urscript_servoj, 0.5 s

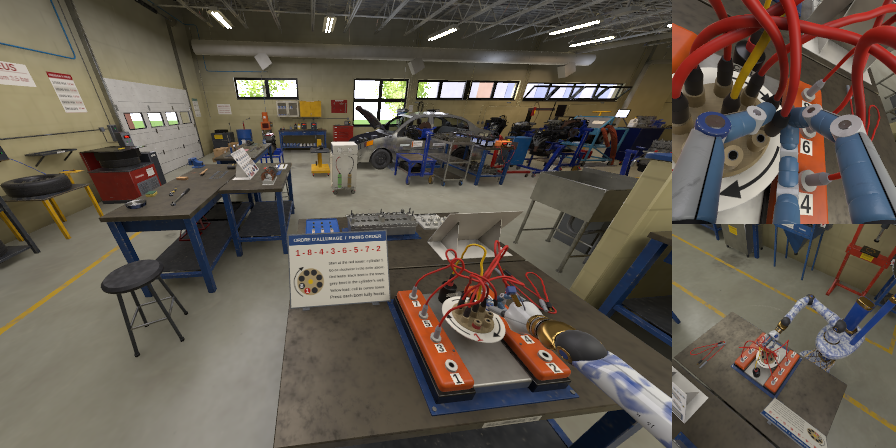R joints 85 79 89 105 82 -22 -69, 664 -196 199, 88 20 -42, 22 -98 -1, 8, tips 0 -17 147, 9 6 144, -3 8 142. Torso joints 559. Base. Camera 29 174 753, 86 22 -46, 25 -97 0
servoj([1.4763, 1.3810, 1.5511, 1.8402, 1.4330, -0.3899, -1.2106])
rq_move(240)
set_thumb([0.000, -0.017, 0.147])
set_index([0.009, 0.006, 0.144])
set_middle([-0.003, 0.008, 0.142])
set_torso([0.559])
set_base([0.000, 0.000, 0.0000])

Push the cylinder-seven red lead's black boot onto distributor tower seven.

servoj([1.4643, 1.4099, 1.5811, 1.7797, 1.6901, -0.4552, -1.3573])
rq_move(239)
set_thumb([0.000, 0.010, 0.131])
set_index([-0.014, -0.008, 0.126])
set_middle([0.010, -0.011, 0.128])
set_base([0.000, 0.000, -0.0004])
